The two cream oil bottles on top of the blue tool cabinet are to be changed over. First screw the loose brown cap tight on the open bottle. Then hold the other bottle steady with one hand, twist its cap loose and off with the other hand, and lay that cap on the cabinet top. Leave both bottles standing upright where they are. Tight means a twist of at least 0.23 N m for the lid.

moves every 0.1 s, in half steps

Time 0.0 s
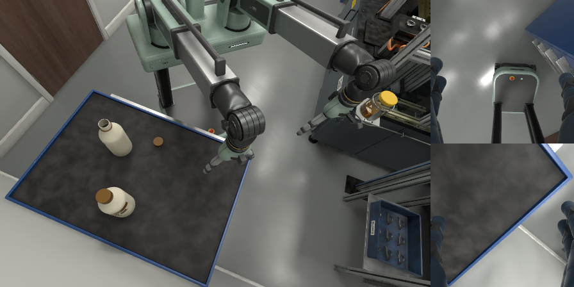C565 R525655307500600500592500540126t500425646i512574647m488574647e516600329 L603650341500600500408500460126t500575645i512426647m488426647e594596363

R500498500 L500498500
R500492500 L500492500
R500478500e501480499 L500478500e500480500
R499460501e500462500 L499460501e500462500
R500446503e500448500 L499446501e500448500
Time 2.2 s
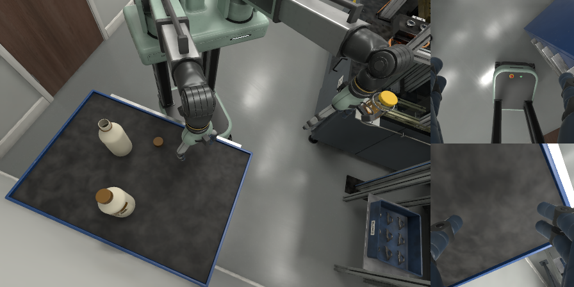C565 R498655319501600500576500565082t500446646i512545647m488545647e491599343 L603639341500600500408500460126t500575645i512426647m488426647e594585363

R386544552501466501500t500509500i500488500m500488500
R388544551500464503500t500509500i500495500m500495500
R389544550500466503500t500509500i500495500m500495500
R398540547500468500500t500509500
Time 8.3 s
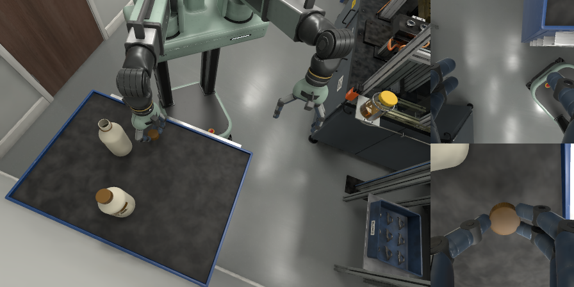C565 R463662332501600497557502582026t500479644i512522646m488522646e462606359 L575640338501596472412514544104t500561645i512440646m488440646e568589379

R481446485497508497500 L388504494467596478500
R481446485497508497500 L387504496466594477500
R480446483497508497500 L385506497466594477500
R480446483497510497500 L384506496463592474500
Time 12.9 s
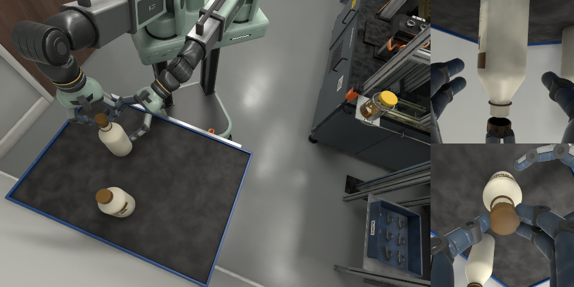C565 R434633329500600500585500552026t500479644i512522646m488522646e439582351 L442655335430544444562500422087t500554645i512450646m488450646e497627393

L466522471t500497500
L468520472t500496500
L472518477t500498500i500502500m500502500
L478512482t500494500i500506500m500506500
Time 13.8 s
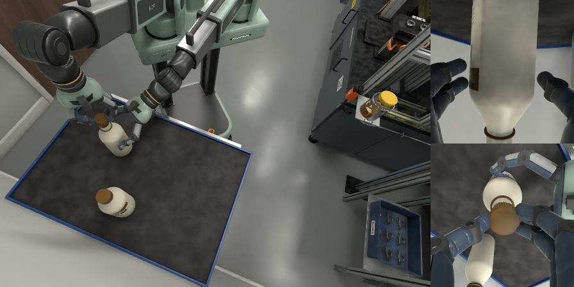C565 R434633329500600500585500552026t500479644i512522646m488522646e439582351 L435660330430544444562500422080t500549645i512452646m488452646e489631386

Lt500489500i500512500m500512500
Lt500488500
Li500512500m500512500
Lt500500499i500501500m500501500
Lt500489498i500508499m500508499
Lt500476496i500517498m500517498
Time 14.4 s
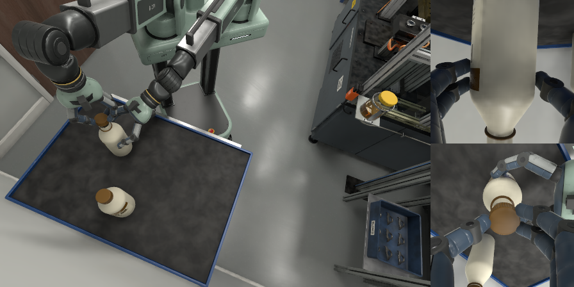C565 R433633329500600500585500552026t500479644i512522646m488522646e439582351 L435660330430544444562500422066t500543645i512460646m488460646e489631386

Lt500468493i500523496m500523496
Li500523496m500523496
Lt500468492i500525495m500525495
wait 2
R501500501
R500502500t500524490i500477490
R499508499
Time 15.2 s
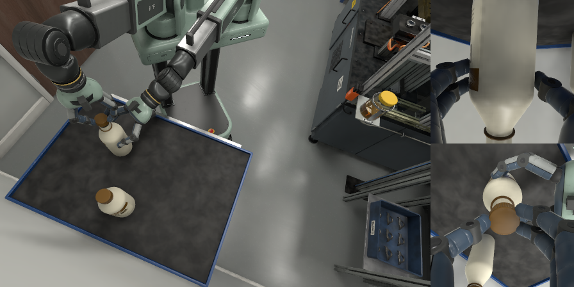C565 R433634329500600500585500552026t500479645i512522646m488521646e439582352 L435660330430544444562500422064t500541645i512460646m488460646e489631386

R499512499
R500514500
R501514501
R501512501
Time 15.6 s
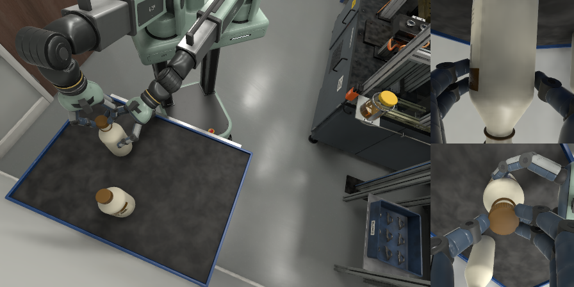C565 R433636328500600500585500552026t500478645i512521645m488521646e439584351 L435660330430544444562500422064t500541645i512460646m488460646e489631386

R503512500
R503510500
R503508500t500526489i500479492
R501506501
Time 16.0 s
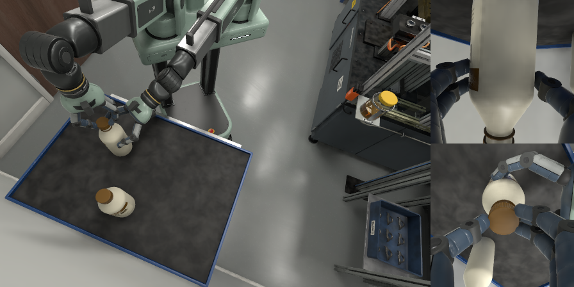C565 R433638328500600500585500552026t500478645i512521645m488521646e439585351 L435660330430544444562500422064t500541645i512460646m488460646e489631386

R501504501
R501504501
R501504501
hold
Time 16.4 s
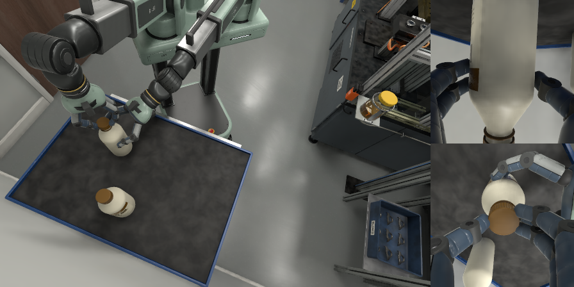C565 R433639328500600500585500552025t500478645i512521645m488521646e439586352 L435660330430544444562500422064t500541645i512460646m488460646e489631386

R501504499
hold
hold
R501504501500524500500
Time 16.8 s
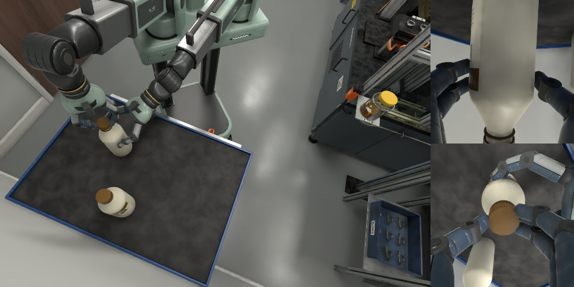C565 R433639328500600500585500552025t500478645i512521645m488521646e439586352 L435660330430544444562500422064t500541645i512460646m488460646e489631386

R500504503500552500500
R500504503500590500500
R500504503500616500500
R500504503500636500500
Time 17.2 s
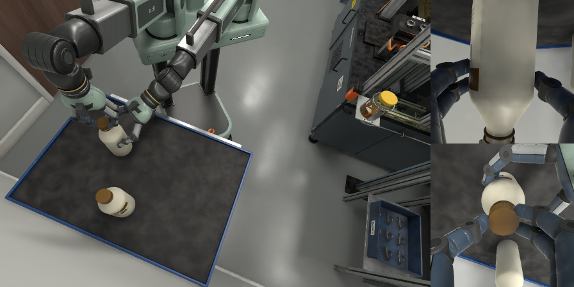C565 R433639329500600499600500508025t500478645i512521645m488521646e439586352 L435660330430544444562500422064t500541645i512460646m488460646e489631386

R503504503500644500500
R503504503501646499500
R503504503501648499500
R503504503501648499500
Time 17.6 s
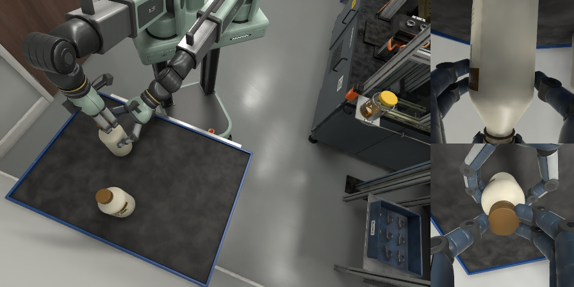C565 R433639329500600500568500427025t500478645i512521645m488521646e439586352 L435660330430544444562500422064t500541645i512460646m488460646e489631386

R504504502500648500500
R504504502500648500500
R504504502500648500500
R504504502500648500500
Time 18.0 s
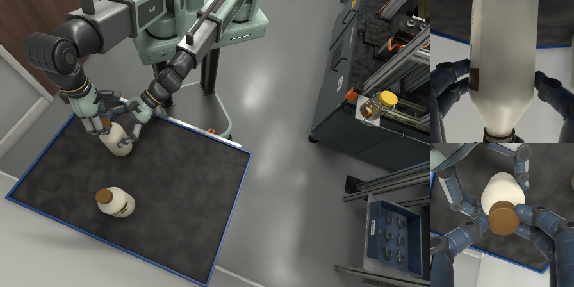C565 R434639329500600500505500400025t500478645i512521645m488521646e439587352 L435660330430544444562500422064t500541645i512460646m488460646e489631386

R506504500500648500500
R506504500500648500500
R504504499500648500500
R504504499500648500500
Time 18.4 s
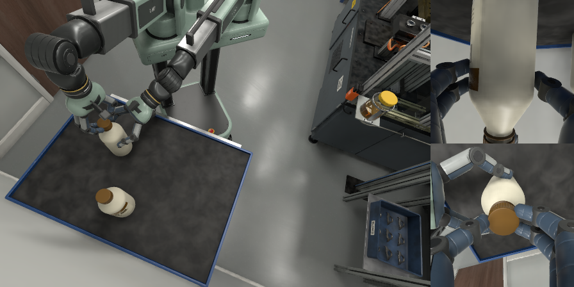C565 R434639329500600500431500427025t500478645i512521645m488521646e439587352 L435660330430544444562500422064t500541645i512460646m488460646e489631386

R504504499500646500500
R503504497500646500500
R503504497500644500500
R503504497500632500500
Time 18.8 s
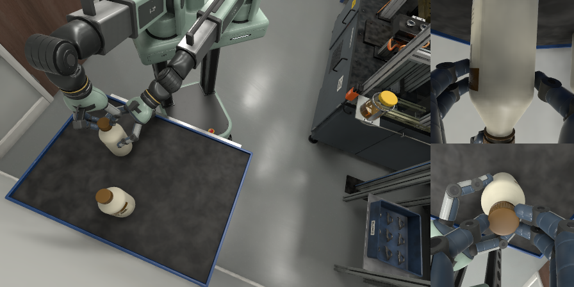C565 R434639329500600500400500498025t500478645i512521645m488521646e440587352 L435660330430544444562500422064t500541645i512460646m488460646e489631386

R503504497500616500500
R503504497500594500500
R501504499500574500500
R501504499500562500500
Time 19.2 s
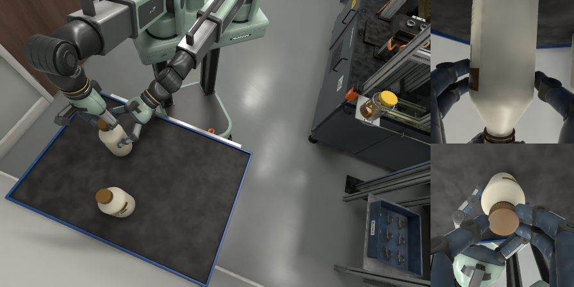C565 R434639328500600500412500547025t500478645i512521645m488521646e439587351 L435660330430544444562500422064t500541645i512460646m488460646e489631386

R501504499500556500500
R501504499500554500500
R501504499500552500500
R501504499500552500500
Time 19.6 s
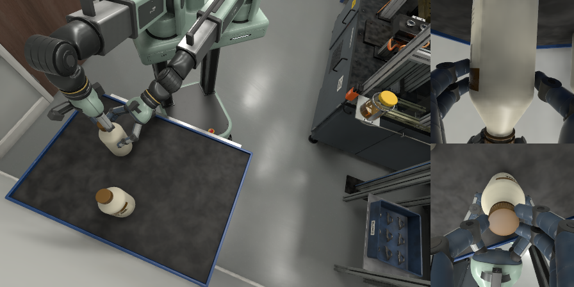C565 R434640328500600500431500573025t500478645i512521645m488521646e439587351 L435660330429544444562500421064t500541645i512460646m488460646e489631386

R501504499500550500500
R501504499500542500500
R501504499500532500500
R503504500500524500500
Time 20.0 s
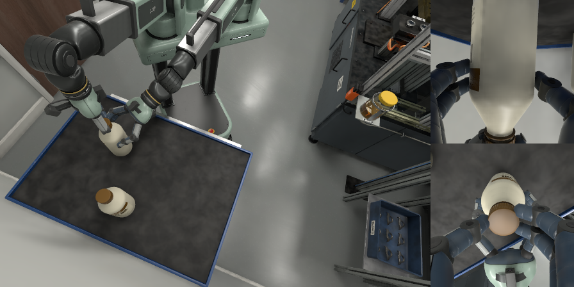C565 R434640328500600500445500584025t500478645i512521645m488521646e439587351 L435660330429544445562500421064t500541645i512460646m488460646e490631386

R501498499500500500500 L501498499500500500500
hold
hold
L501498501
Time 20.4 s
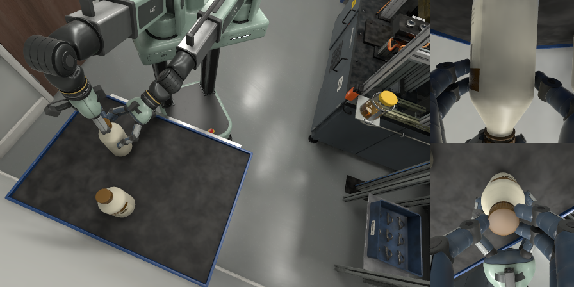C565 R434640328500600500443500582025t500478645i512521645m488521646e439587351 L435660329429544445561500421064t500541645i512460646m488460646e490631385

hold
Ri500481493m500479491 Lt500470493i500524496m500524496
Rt500513496i500491498m500490497 Lt500485498i500512499m500512499
R501498501t500499500i500500501m500500501 L503498503t500501500i500499500m500499500
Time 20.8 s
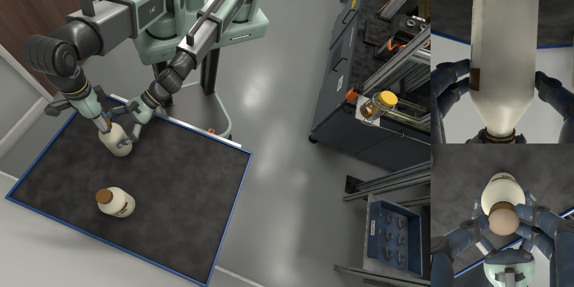C565 R434639328500600500443500582026t500478645i512521646m488521646e439587351 L435660330429544445561500421065t500542645i512460646m488460646e490631385

Rt500497500i500502500m500502500 Lt500502500i500498500m500498500
Rt500496500i500504500m500504500 Lt500504500i500495500m500496500
R503498500t500490500i500511500m500510500 L503498500t500510500i500488500m500488500
Rt500489500i500512500m500511500 Lt500520500i500481500m500480500
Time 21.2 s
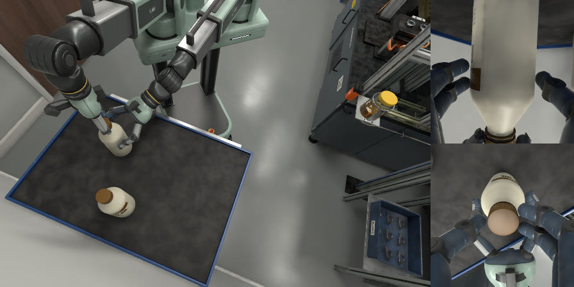C565 R434639328500600500444500583040t500471645i512528646m488528646e439587351 L435660330429544445562500421080t500549645i512452647m488453647e490631386

R503488500t500493500i500508500m500508500 L514492509t500515500m500484500
R503472500i500503500 L530482522i500491500
R505450493m500501500 L554470540500498500500t500501500
R507426483499498501500 L577462557501496499500
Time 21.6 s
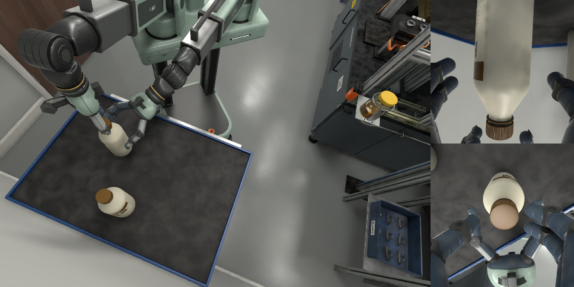C565 R434635328500600500444500583050t500466645i512533646m488533646e439584351 L440657333429544444562500421104t500561645i512440647m488440647e493629389

R512418465497498503500 L593454548501492499500
R519422449496496504500 L605450522503486497500
R522440438497496503500 L602448482501480499500
R524460431499494501500 L593448445501474499500
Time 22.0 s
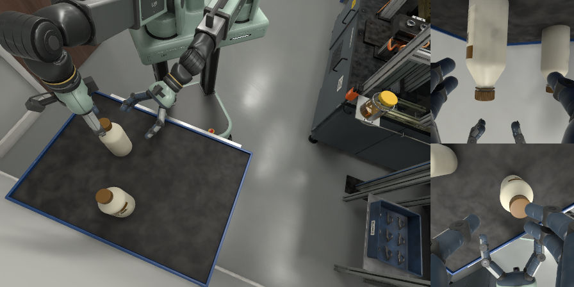C565 R436623320498600498442501582050t500466645i512533646m488533646e441574345 L456649336435545440568500427104t500561646i512440647m488440647e504623396

R527480428499494499500 L573454414500472500500
R527492428 L553462394499472501500
R527500425500496497500 L530478380499472501500
R527504425501496499500 L505494376497474500500
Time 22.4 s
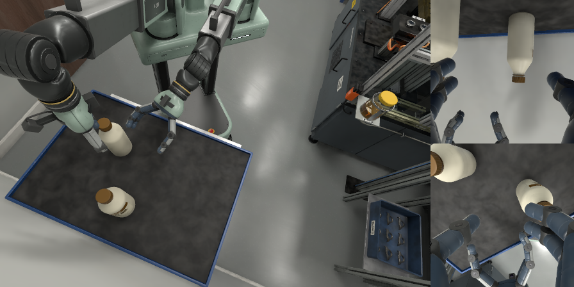C565 R441622306500600498440501580050t500466645i512533646m488533646e445571330 L464644316445545429579500439104t500561646i512440647m488440647e505618383

R526510427501494499500 L479514380497476500500
R524518428 L458528385497478500500
R520524432501496499500 L445536399499482501500
R517528437 L442536413499486501500
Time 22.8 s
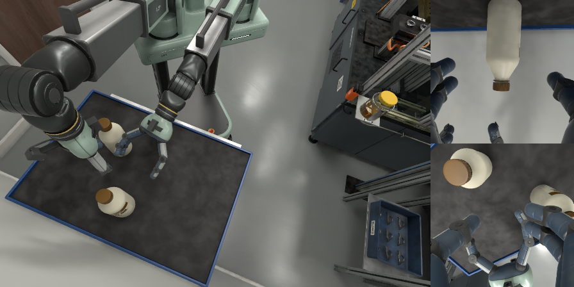C565 R444626295500600500438500578050t500466645i512533646m488533646e447573319 L457649299453545424585500448104t500561646i512440647m488440647e495622369

R510530448 L450532432499490501500
R505528461 L459524451499492501500
R504520475 L475514469
hold
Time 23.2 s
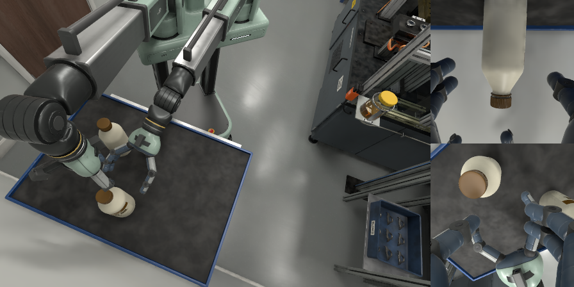C565 R444630290500600500438500578050t500466645i512533646m488533646e447576314 L451652292456544422587500451104t500561646i512440647m488440647e489625364

hold
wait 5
R500496503
hold
hold
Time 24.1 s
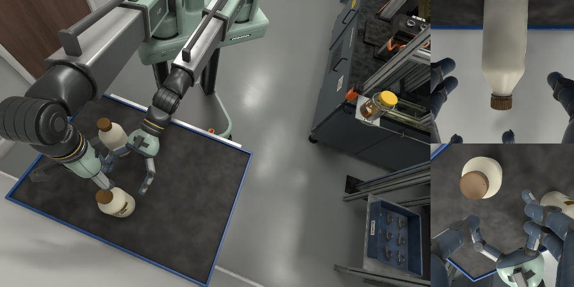C565 R444630290500600500438500578050t500466645i512533646m488533646e447577314 L451653292456544422587500451104t500561646i512440647m488440647e488625363

hold
R503496500
R510482505500498500500 L503500500499502501500
R519470510501498499500 L504502499497504503500
R523468511501496499500 L509506498490510506500
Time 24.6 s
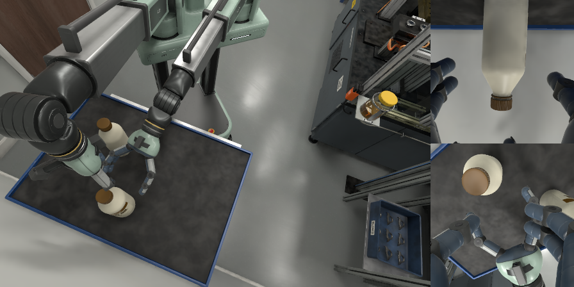C565 R446627290501600500437500578050t500466645i512533646m488533646e448575314 L451653292454543422586500450104t500561646i512440647m488440647e489626363

R524478509 L510510496485516510500
R515496502 L514510495482518510500
R507512496 L516510494482516510500
R499522493499500501500 L512504495487512509500
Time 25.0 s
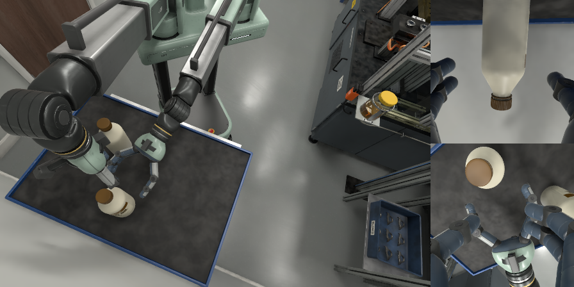C565 R448627291501600500436500577050t500466645i512533646m488533646e450574314 L453655291445533423581500442104t500561646i512440647m488440647e494632362

R493522493 L510502496490506506500
R493516495500500503500
hold
hold
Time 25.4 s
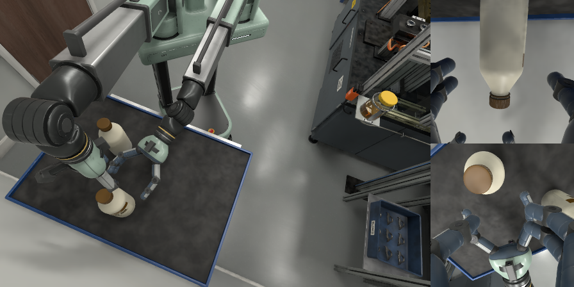C565 R447630290500600500436500577050t500466645i512533646m488533646e449577313 L453655291443530423580500441104t500561646i512440647m488440647e497635361

L501498501
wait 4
L500498503
hold
hold
L492502491500502500500t500493500i500511500m500512500
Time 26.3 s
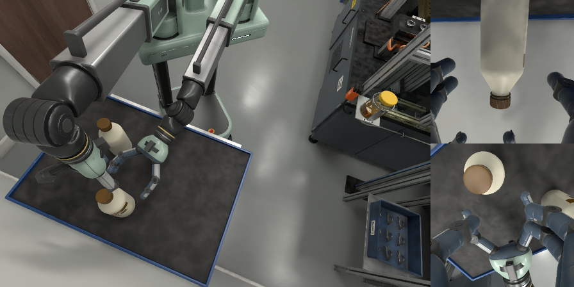C565 R447630290500600500436500577050t500466645i512533646m488533646e449577313 L453655291443529423580500441104t500561646i512440647m488440647e496635361

L484506479
L477510467i500505500m500510500
L473512463t500493500i500504500
L471512461t500496501i500505500m500504500
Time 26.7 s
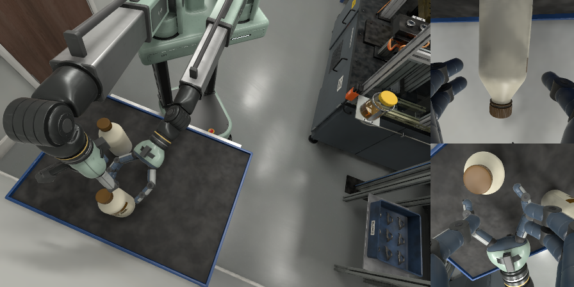C565 R447630290500600500436500577050t500466645i512533646m488533646e449577313 L450657287443530424580500440087t500554646i512449647m488451647e494636357

L473512463t500501500i500503500m500501500
L475512466t500499500
L479510470t500494500i500505500m500505500
L484508476t500483499i500513499m500512499
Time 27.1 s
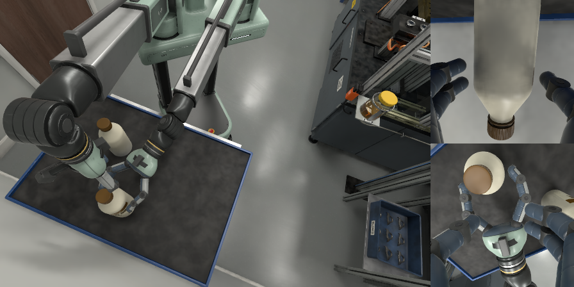C565 R447630290500600500436500577050t500466645i512533646m488533646e449577313 L445659281443530424580500440081t500551646i512452647m488453647e489638351

L488504484t500499500i500499500m500498500
Lm500495500
Lt500507499i500492500m500492500
Lt500503500m500496500
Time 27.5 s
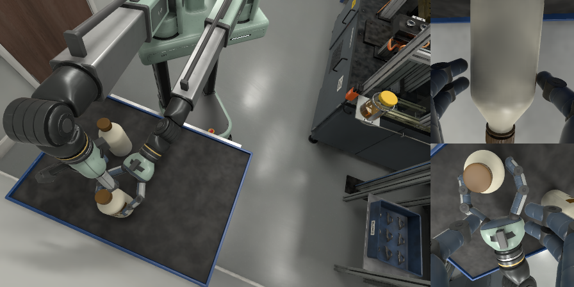C565 R447630290500600500436500577050t500466645i512533646m488533646e449577313 L444660279443530424580500440079t500549646i512453647m488453647e488639349

Lt500501500m500499500
hold
hold
hold
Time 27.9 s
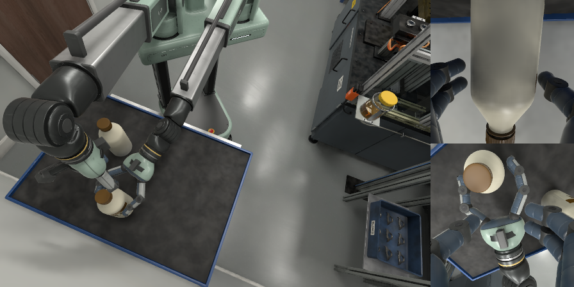C565 R447630290500600500436500577050t500466645i512533646m488533646e449577313 L444660279443530424580500440082t500550646i512451646m488451647e488639349

hold
L503496500
hold
hold
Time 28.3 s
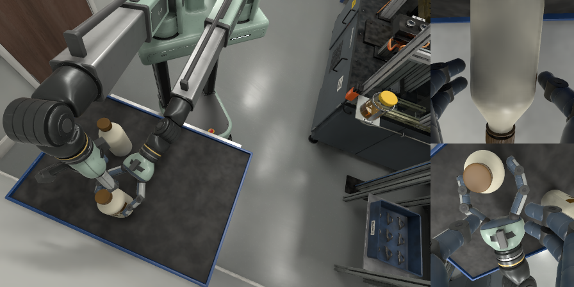C565 R447630290500600500436500577050t500466645i512533646m488533646e449577313 L444660278443530424580500440082t500550646i512451646m488451647e488639348

Lt500487500i500513500m500512500
hold
Li500512500m500512500
Lt500501500i500500501m500501500
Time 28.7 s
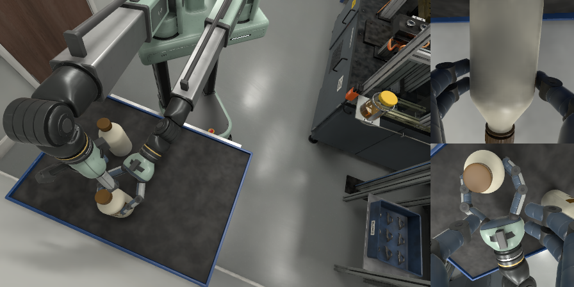C565 R447630290500600500436500577050t500466645i512533646m488533646e449577313 L444660278443530424580500440066t500542646i512459647m488459647e488639348

Lt500489498i500508499m500508499
Lt500477495i500516497m500517497
Lt500468492i500523495m500524495
Lt500470493i500523496
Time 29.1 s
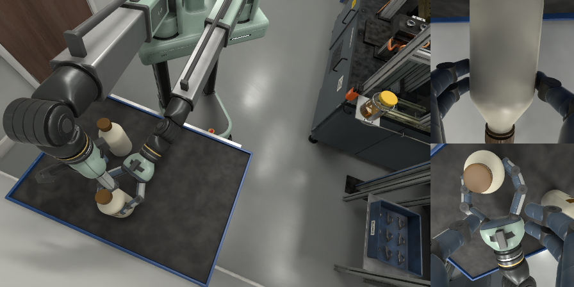C565 R447630290500600500436500577050t500466645i512533646m488533646e449577313 L444660278443530424580500440064t500541645i512460646m488460646e488639348

Lt500469492i500525495m500526495
hold
hold
L502492506
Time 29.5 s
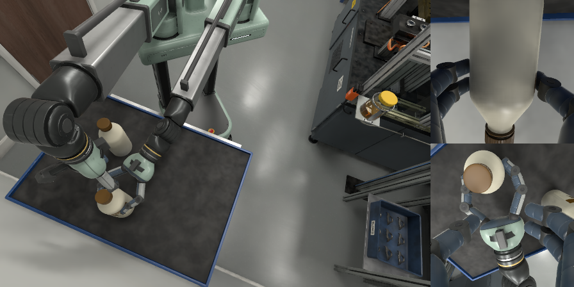C565 R447630290500600500436500577050t500466645i512533646m488533646e449577313 L444660278443530424580500440063t500541645i512461646m488460646e488639348

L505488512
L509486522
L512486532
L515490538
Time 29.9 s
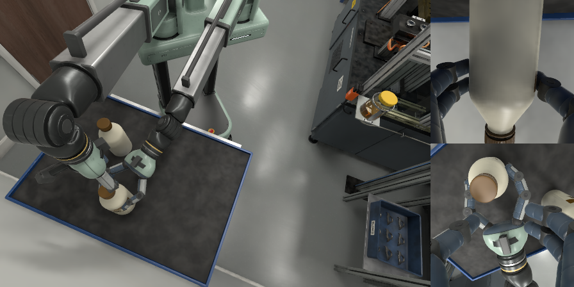C565 R447630289500600500436500577050t500466645i512533646m488533646e449577313 L445659282443530424580500440063t500541645i512461646m488460646e489638351

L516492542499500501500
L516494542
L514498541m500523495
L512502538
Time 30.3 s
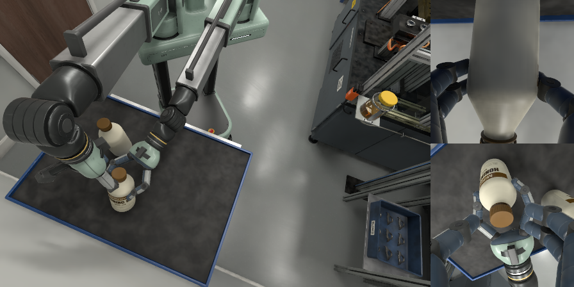C565 R447630290500600500436500577050t500466645i512533646m488533646e449577313 L447658288443529423580500440061t500540645i512461646m488463646e491637357

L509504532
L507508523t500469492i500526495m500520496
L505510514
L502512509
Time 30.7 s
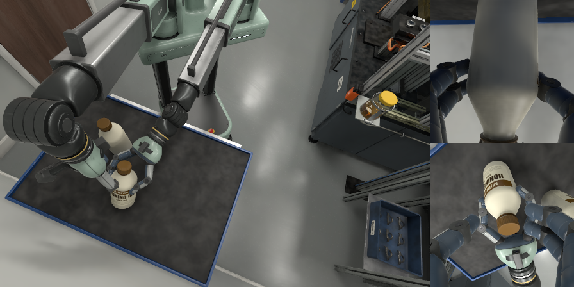C565 R447630290500600500436500577050t500466645i512533646m488533646e449577313 L448658291443528423580499440061t500540645i512461646m488463646e493638361

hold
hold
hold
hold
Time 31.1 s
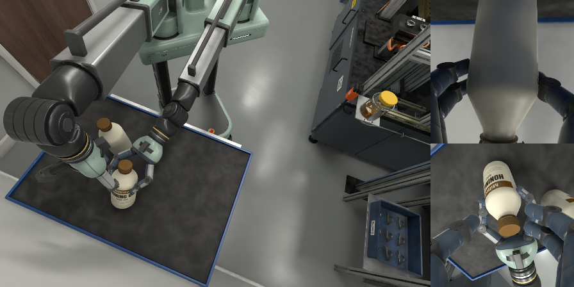C565 R447630290500600500436500577050t500466645i512533646m488533646e449577313 L449658292443528423580499440061t500540645i512461646m488463646e493638362

L499508499
L498506494
L495506488
L490504482
